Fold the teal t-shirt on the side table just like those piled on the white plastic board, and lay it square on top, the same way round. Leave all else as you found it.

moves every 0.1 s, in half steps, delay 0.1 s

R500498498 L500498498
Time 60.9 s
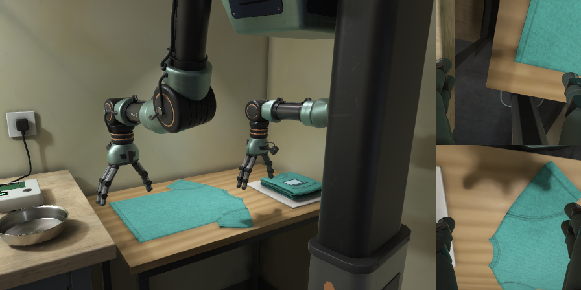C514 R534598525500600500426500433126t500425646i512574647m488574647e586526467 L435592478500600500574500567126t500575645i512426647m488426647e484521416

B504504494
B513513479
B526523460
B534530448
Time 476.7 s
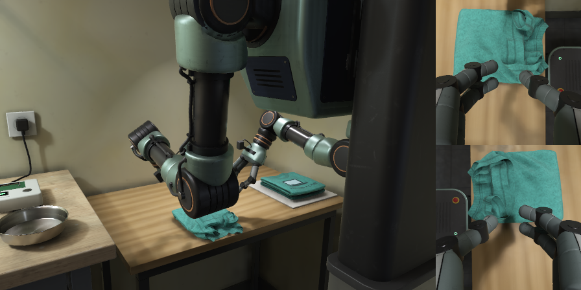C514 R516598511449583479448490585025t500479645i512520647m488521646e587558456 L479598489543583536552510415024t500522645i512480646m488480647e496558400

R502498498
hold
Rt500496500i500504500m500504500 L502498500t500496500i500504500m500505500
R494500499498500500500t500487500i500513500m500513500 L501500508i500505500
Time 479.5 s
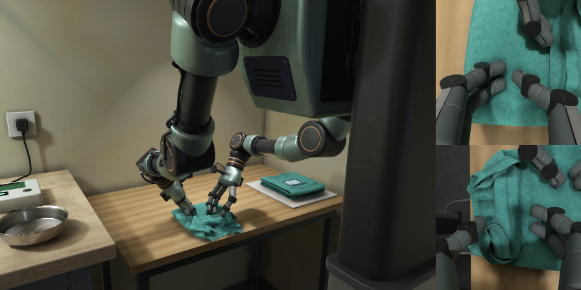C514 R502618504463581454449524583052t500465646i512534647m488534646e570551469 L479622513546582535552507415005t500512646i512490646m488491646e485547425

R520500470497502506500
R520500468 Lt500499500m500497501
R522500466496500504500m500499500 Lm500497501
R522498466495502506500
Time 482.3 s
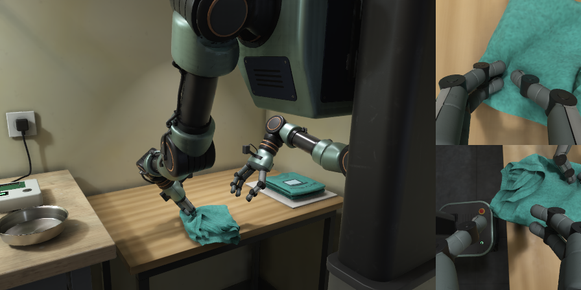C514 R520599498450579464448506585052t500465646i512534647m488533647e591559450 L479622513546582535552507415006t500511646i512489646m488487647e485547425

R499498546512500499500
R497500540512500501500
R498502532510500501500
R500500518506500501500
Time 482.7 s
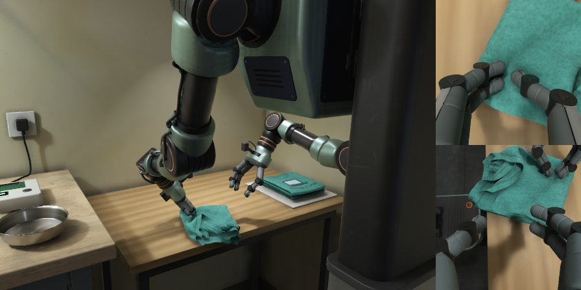C514 R519599508449581471448498585052t500465646i512534647m488534647e591558457 L479622513546582535552507415006t500511646i512489646m488488647e485547425

Lm500501500
R500498500
hold
L500496498t500505500i500496500m500497499
R496500500502502500500 L498482496t500513500i500488500m500487499
R492504503502506502500 L495466493t500520500i500480500m500475499
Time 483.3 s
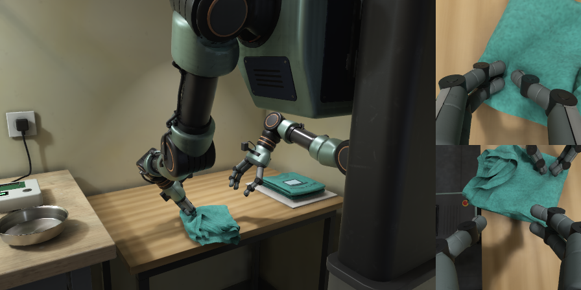C514 R519599509449582472448497585052t500465646i512534647m488534647e591558458 L479622513546582535552507415010t500514646i512487646m488488646e485547425

R487506505502510502500 L495456491t500519500i500481500m500475499
R487508507502512504500 L497458488498502498500m500487500
R485510506502512504500 L500460484494506495500m500497500
R483514506502512504500 L502466478493506495500
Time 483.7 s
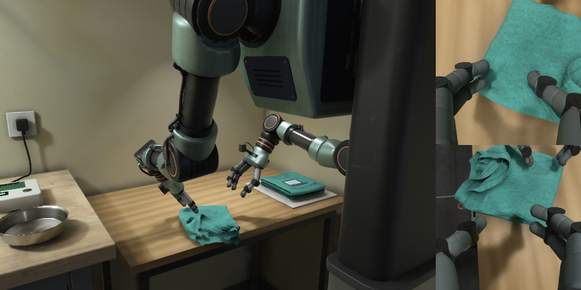C514 R517601511446581477454494589052t500465646i512534647m488534647e590558457 L478614511547582534551506414051t500534646i512467646m488464646e486549422

R479516508502514504500 L505470474493508493500
R477518505502516504500 L510474469493508493500m500501501
R477522503502516504500 L512478469493508493500
R476526501504514504500 L514482467491508493500
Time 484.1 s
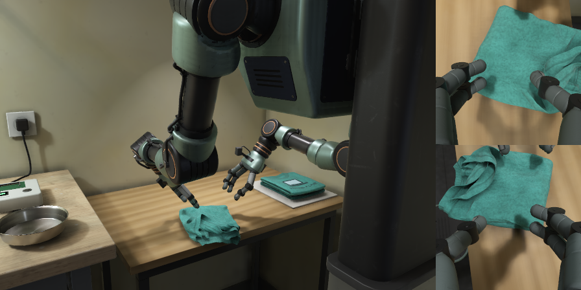C514 R512605513442579483463493593052t500465646i512534647m488534647e588558455 L479608506552581527547499412052t500535646i512466646m488466646e487550420

R476530499504514504500 L514488469491508493500
R474532497502514504500 L513492471491508493500
R474538497502512504500 L513496475491512493500
R472540495502508502500 L512498479489514493500
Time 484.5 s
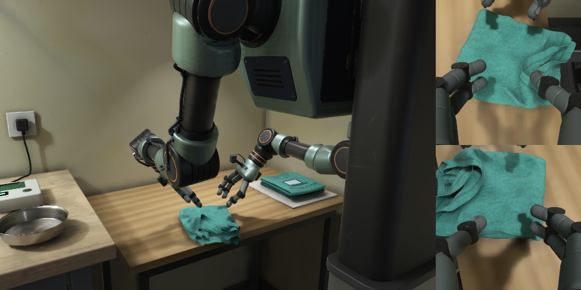C514 R507611513438578490473491596052t500465646i512534647m488534647e585558452 L482606500557580519542491410052t500535646i512466646m488466647e486550419

R479540494 L512502485487514492500
R486538496 L512508487485514492500
R494536497 L509516491487514494500
R498530498 L509522491491512495500
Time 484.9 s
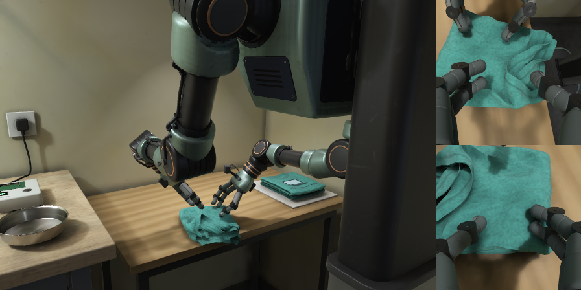C514 R503620512437578492475490596052t500465646i512534647m488534647e583558453 L484608497563578505532481407052t500535646i512466646m488466647e484547425

R502516498 L511528491494506497500
R502504498 L509530491496502500500
L507528491498500500500
L506524487
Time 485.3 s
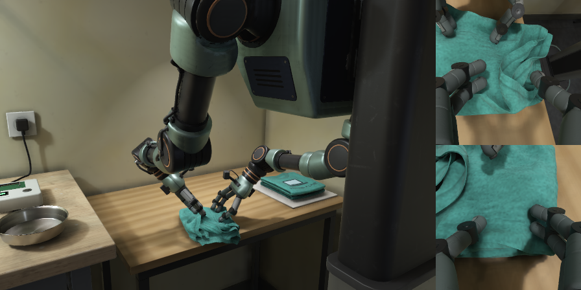C514 R502623512437577492475490596052t500465645i512534647m488534647e583558453 L486613495564577499527476407052t500535646i512466646m488466647e483545427

L506518481
L509510475
L509504471
L510502467
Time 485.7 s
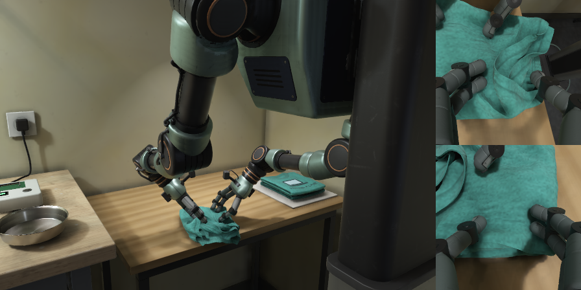C514 R502623512437577492475490596052t500465645i512534647m488534647e583558453 L488617491564576499527476407052t500535646i512466646m488466647e485548423

L510500465500500498500
L512500463500498496500
L512502465
L510502465
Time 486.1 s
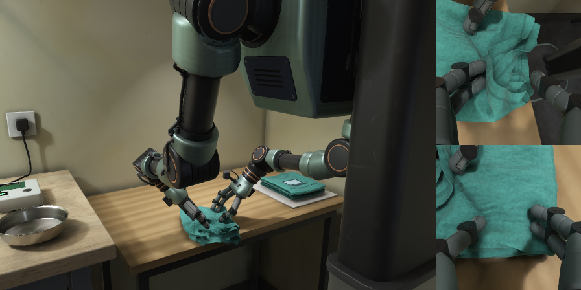C514 R502623512437577492475490596052t500465645i512534647m488534647e583558453 L490618484566576500528476407052t500535646i512466646m488466647e488552416

L510500465500500498500
L510500465500500496500
L510502465
L512502465
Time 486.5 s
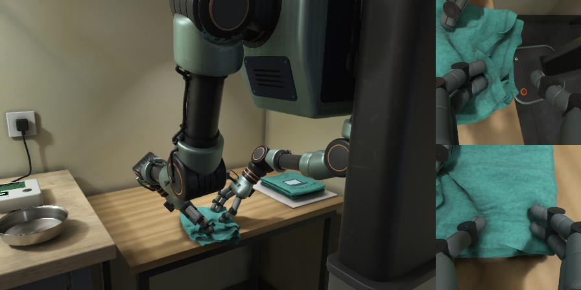C514 R502623512437577492475490596052t500465645i512534647m488534647e583558453 L492618478566575501528476407052t500535646i512466646m488466647e490555411

L512502467500500498500
L510502469502500496500
L509502471
L509502471
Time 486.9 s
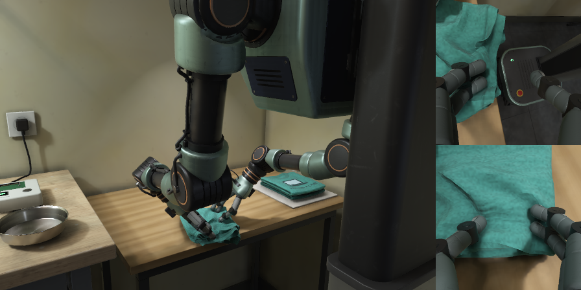C514 R502623512437577492475490596052t500465645i512534647m488534647e582558453 L494619472568574501528476407052t500535646i512466646m488466647e493557404

L509496473500498498500
L507490475
L502476482500500498500
L495460491
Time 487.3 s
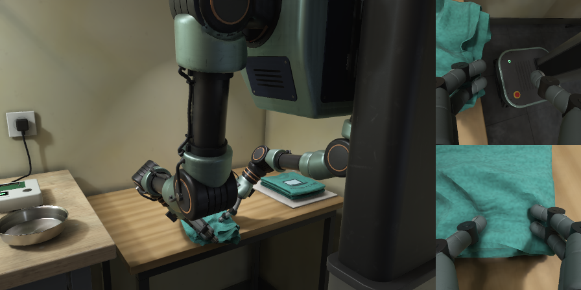C514 R502623512437577492475490596052t500465645i512534647m488534647e582558453 L495618466569573502528476407052t500535646i512466646m488466647e495558398

R502502498 L491448495
L488446497502498502500
L484446500507498507500
L479452508511498509500
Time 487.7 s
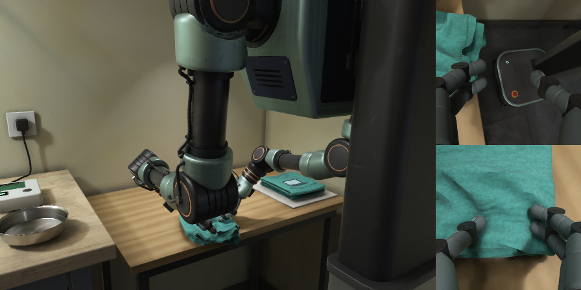C514 R502623512437577492475490596052t500465645i512534647m488534647e582558454 L494609465568573503528477407052t500535646i512466646m488466647e495559396

L474458515511496509500
L471466525513496510500
L466474532513496512500
L463484538513496512500
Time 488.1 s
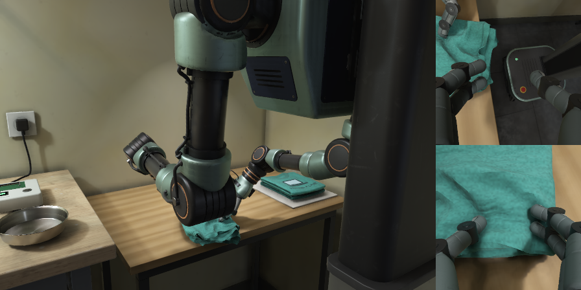C514 R502623512437577492475490596052t500465645i512534647m488534647e582558454 L488600468563577510532487406052t500535646i512466646m488466647e493559394

Rm500501500 L463490542513496512500
L463496542513496512500
L465500542511496511500
L467502541511498511500
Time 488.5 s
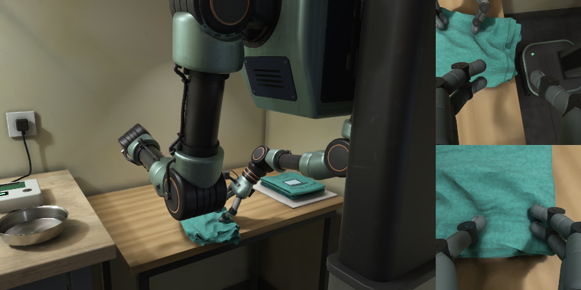C514 R502623512437577492475490596052t500465645i512534647m488534646e582558454 L479598478555581520535499406052t500535646i512466646m488466647e488557399

L472502535509498509500
L477502530507498507500
L486502517506498505500
hold
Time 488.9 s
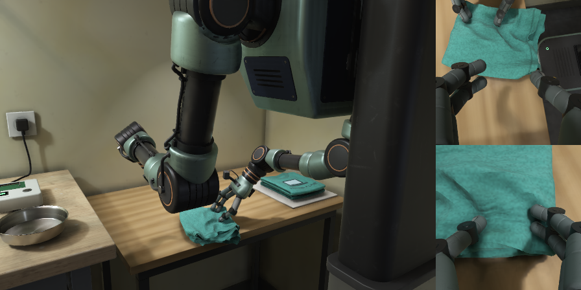C514 R502623512437577492475490596052t500465645i512534647m488534646e582558453 L473599485550583525536506407052t500535646i512466646m488466647e486556403

Rm500500501
hold
L502498500
R502502498500498500500
